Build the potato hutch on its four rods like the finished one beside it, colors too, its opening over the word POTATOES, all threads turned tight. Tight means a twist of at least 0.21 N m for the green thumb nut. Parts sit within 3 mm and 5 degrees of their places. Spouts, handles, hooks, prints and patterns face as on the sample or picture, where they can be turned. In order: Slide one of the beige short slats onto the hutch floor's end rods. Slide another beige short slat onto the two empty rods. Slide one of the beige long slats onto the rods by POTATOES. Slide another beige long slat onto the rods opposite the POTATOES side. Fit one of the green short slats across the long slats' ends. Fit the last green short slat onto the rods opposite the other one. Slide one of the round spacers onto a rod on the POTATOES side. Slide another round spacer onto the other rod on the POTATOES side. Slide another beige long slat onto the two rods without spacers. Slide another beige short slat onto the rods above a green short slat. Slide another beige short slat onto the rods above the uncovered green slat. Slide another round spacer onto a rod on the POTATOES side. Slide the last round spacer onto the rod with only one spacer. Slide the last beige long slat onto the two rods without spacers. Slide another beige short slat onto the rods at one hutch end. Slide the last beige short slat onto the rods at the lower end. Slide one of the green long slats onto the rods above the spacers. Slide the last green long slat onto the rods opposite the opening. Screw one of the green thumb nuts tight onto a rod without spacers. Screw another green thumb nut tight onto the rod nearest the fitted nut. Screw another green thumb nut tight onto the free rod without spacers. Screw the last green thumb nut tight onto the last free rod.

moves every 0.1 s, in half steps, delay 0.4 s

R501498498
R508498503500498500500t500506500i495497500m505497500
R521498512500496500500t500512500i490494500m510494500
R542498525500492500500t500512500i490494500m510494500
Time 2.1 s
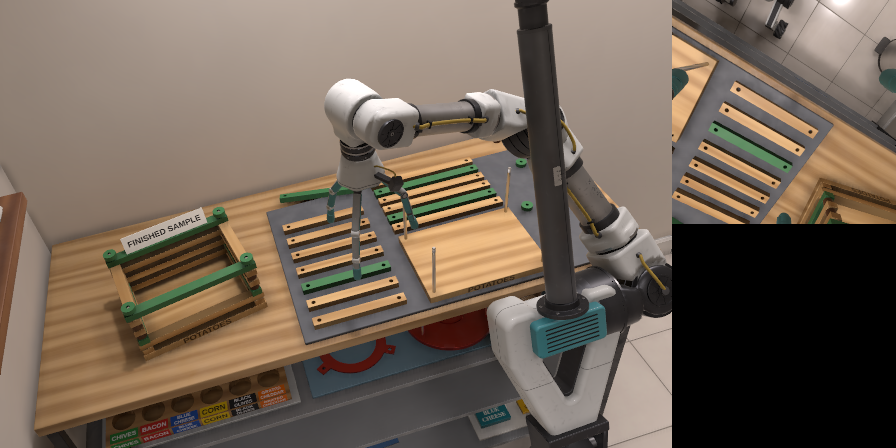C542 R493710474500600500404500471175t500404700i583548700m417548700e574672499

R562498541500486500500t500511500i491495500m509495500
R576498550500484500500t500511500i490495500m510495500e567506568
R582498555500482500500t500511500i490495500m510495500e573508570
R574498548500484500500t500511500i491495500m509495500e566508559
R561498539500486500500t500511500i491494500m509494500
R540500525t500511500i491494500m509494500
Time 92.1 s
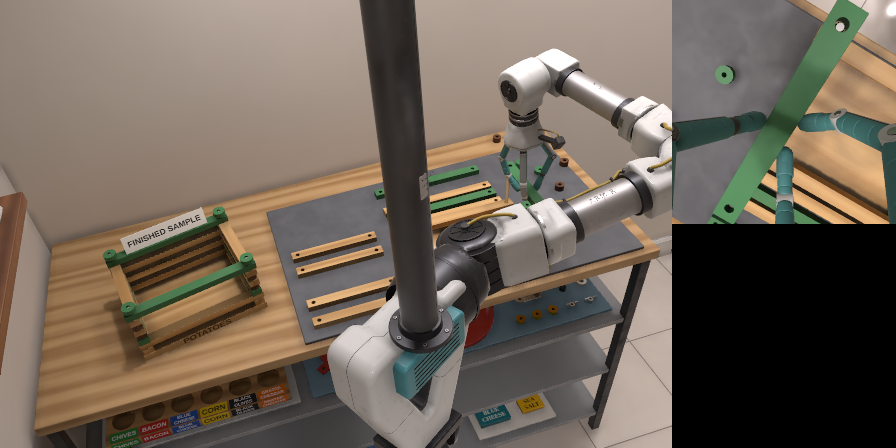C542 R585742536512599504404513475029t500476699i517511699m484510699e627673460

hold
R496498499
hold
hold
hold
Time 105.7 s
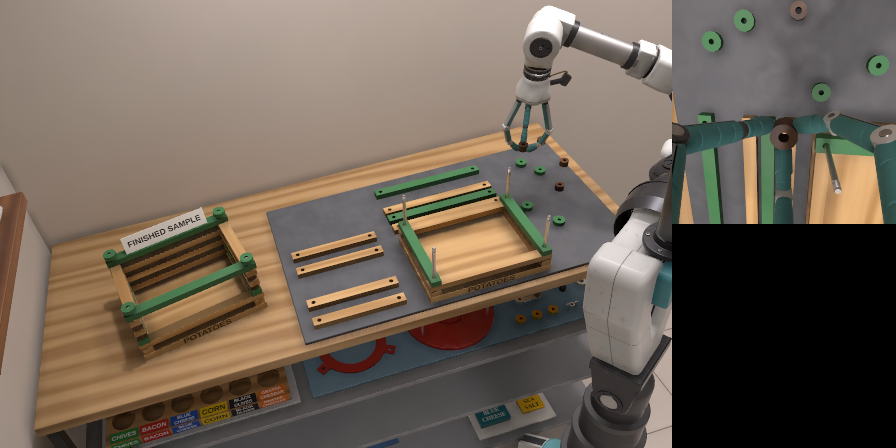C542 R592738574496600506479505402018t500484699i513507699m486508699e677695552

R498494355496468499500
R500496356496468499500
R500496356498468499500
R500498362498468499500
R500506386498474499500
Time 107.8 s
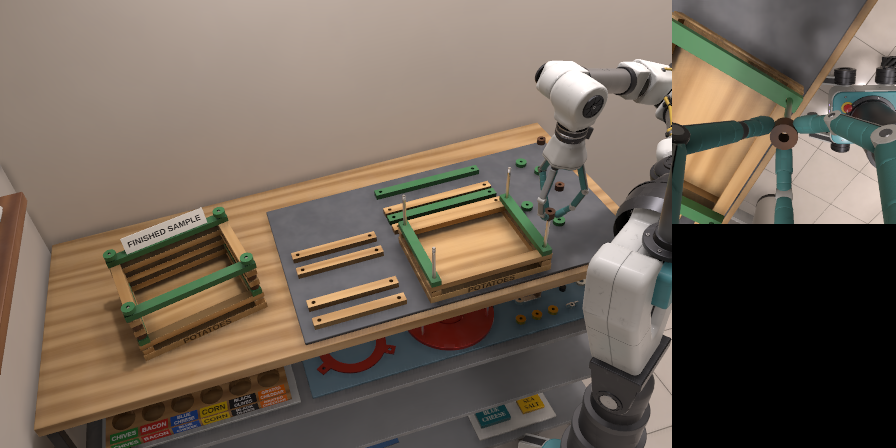C542 R592740514493600503526505404018t500484699i513508699m487508699e668696556

R499568496
R499550496
R499528497
hold
Rt500508497i489492496m511496496
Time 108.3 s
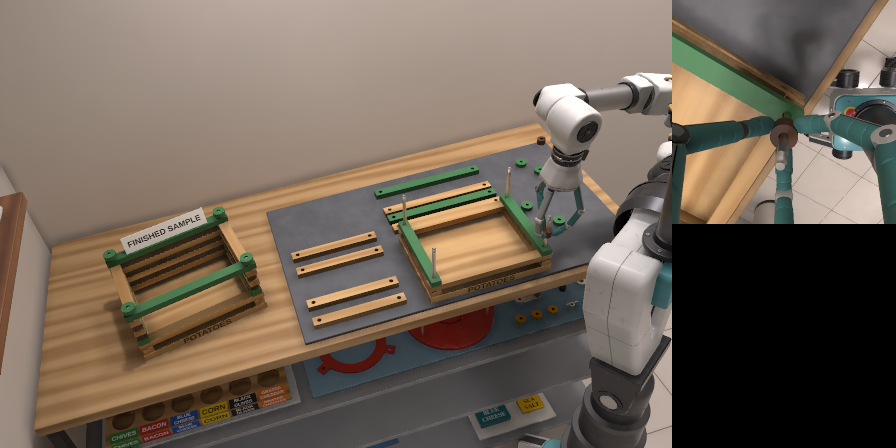C542 R592755514493600503526504404018t500484699i513508699m487508699e673700553

hold
R499498496
hold
Ri487493495m510494497
Rt500506499i490495497m507495498
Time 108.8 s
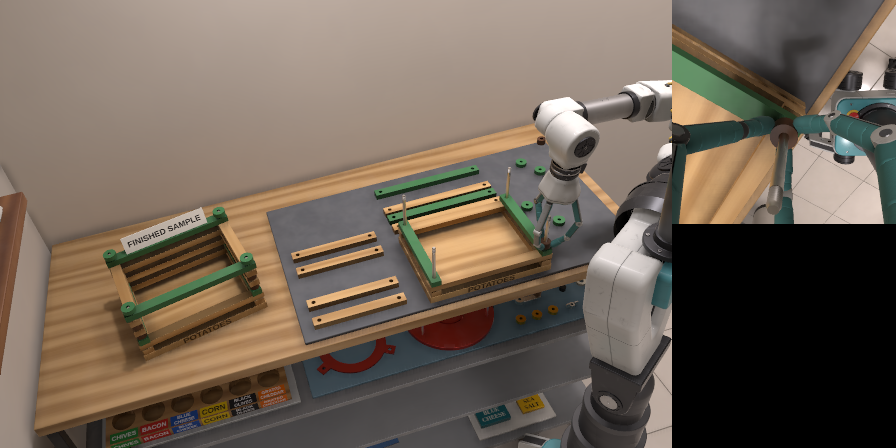C542 R592762514493600503526504404018t500484699i513508699m487508699e675701552

Rt500502499i497498499m502498499
Rt500499500i501500500m500501500
Rt500499500i502500500m499501500
Rt500498500i502501500m499501500
Rt500498500i502501500m498501500
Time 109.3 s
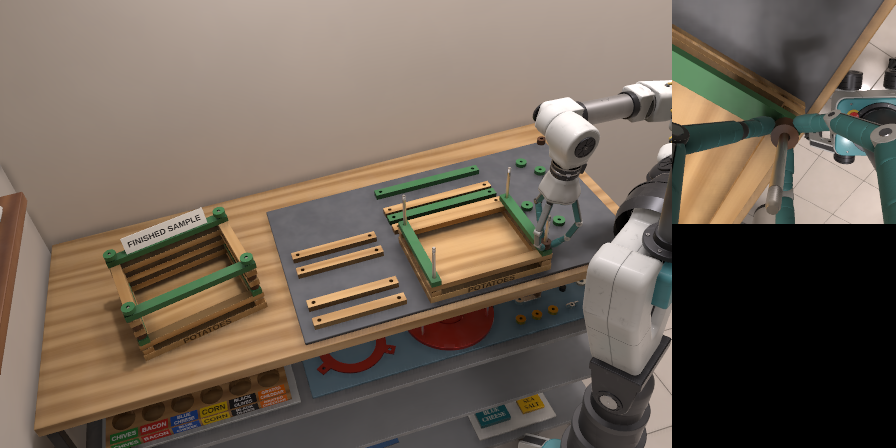C542 R592762514493600503526504404019t500485698i514508699m487509699e675701552

Rt500498500
Rt500498500i502502500m497501500
R499494497t500498501
R499476497m498501500
R499450497t500498501
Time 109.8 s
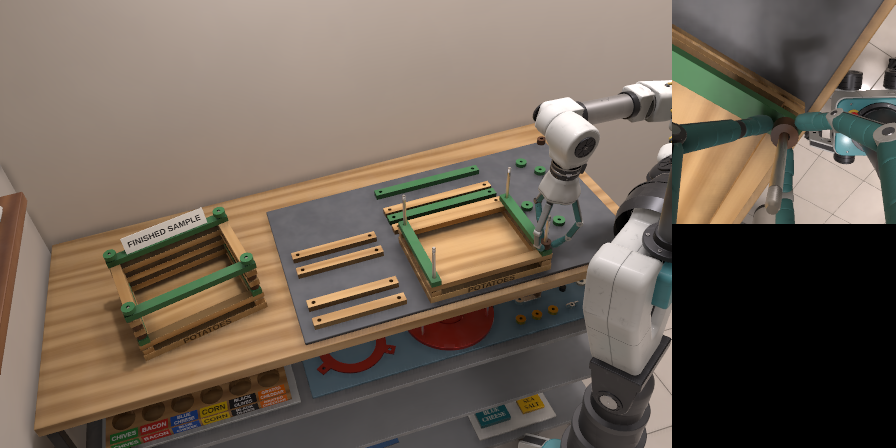C542 R593762514493600503526504404024t500482699i517509700m485510699e675701552

R499416496t500499500m499500500e492476506
R500388500e484468509
R507376517501498498500e501458504
R518384540501496498500e525460490
R531426573499494496500e578460466
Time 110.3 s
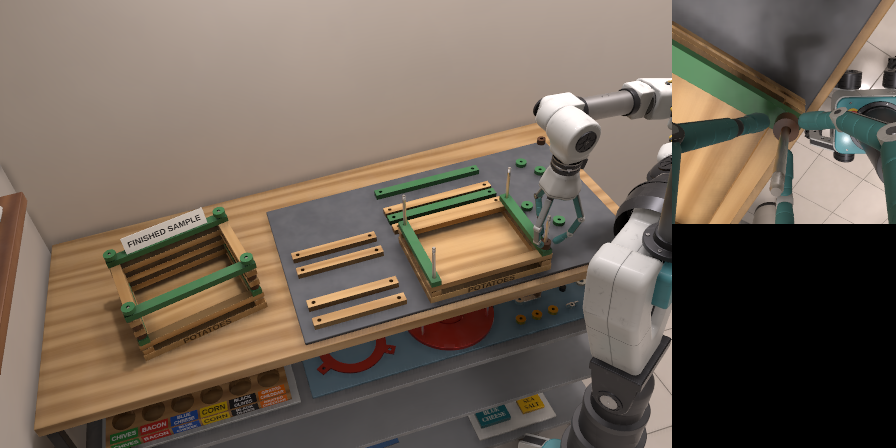C542 R592757514493600503526504404030t500479700i519510700m482511699e674701553

R544474598499490496500
R548520615499490496500
R551546618499490496500
R550562617501490496500
R548568615501490496500
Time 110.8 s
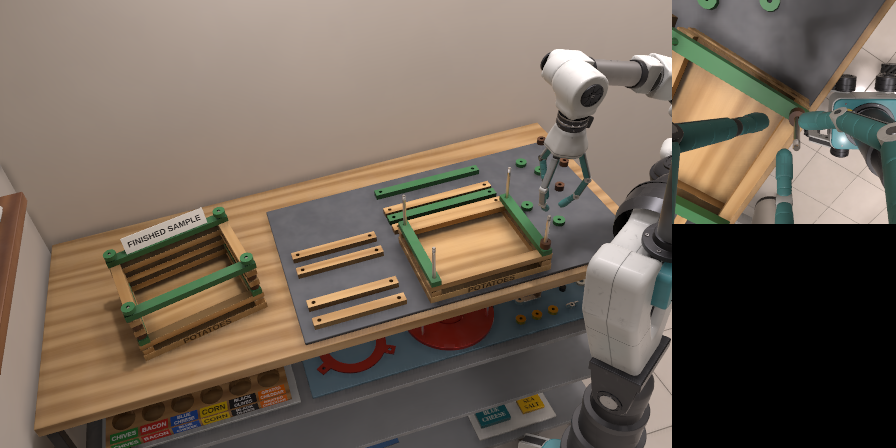C542 R595737522494600502529504404030t500478699i519510700m482511699e675694553

R547570612501488498500
R547570612501490498500
R549570613501490498500
R547570612501490496500
R547570612501490496500
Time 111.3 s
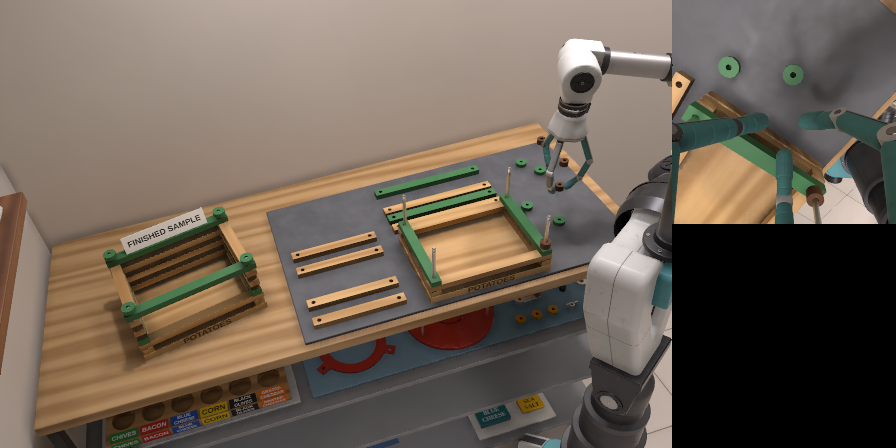C542 R606747547497600500536502407030t500478699i519510700m482511699e695687541

R545568607501490496500
R539558592503492499500
R530546570503492499500
R519526543
hold
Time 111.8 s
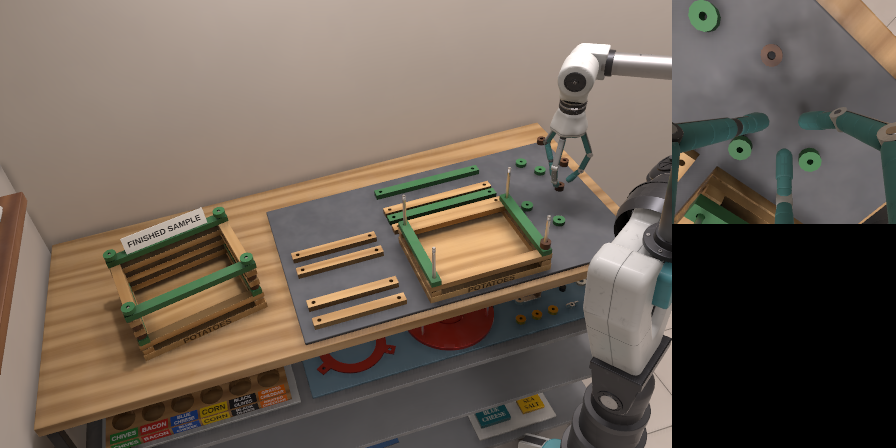C542 R616763571499600499543500410030t500478699i519510700m482511699e699685537

hold
hold
hold
R499510497
R499522497
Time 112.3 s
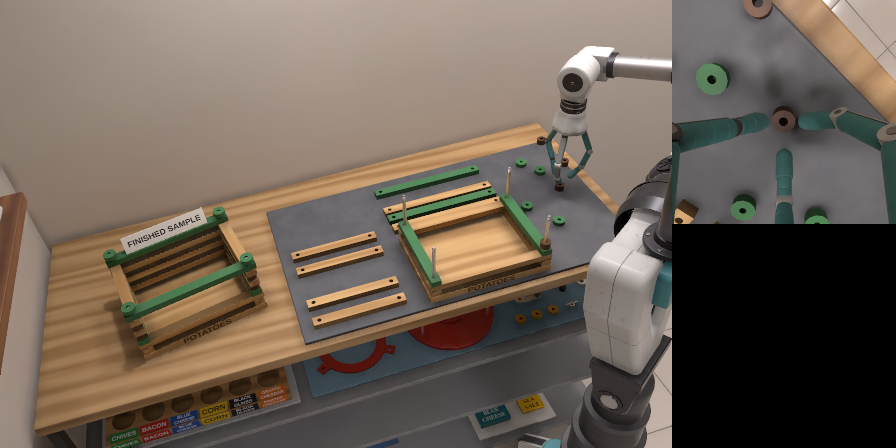C542 R621771583499600500547500412030t500478699i519510700m482511699e697686538

R499532497
R499534497
R499530496
R499524496
R499516497
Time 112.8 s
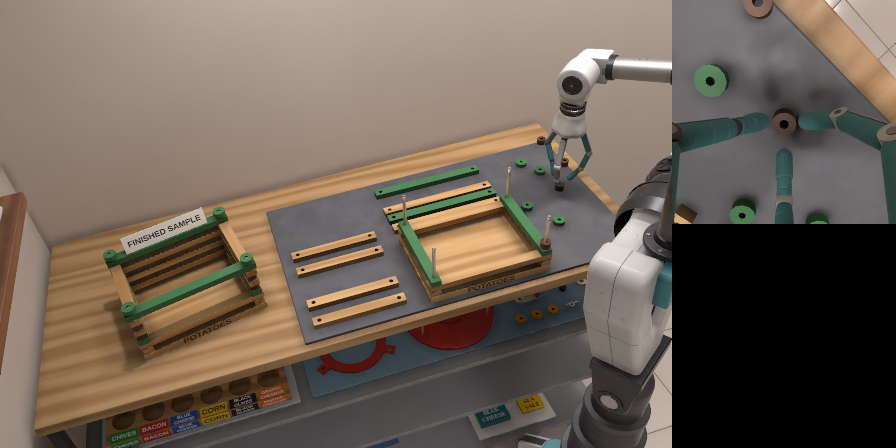C542 R621773583499600500547500412030t500478699i519510700m482511699e697687538

hold
hold
hold
hold
Rt500505500i495498500m503498500
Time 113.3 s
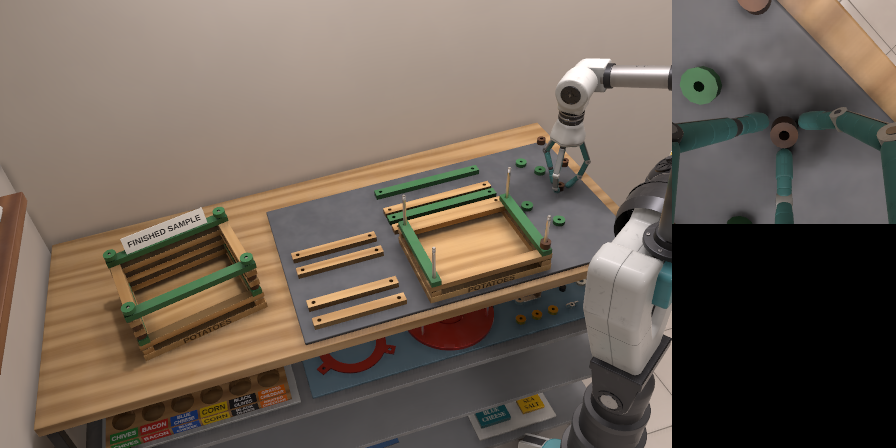C542 R621779583499600500547500411030t500478699i519510700m482511699e697688539

hold
Rt500505500i495497500m503498500
Rt500505500i495497500m503498500
Rt500505500i495497500m504498500
Rt500501500i498499499m501499500
Rt500505498i493495497m506497498
Rt500509496i488492494m511494495
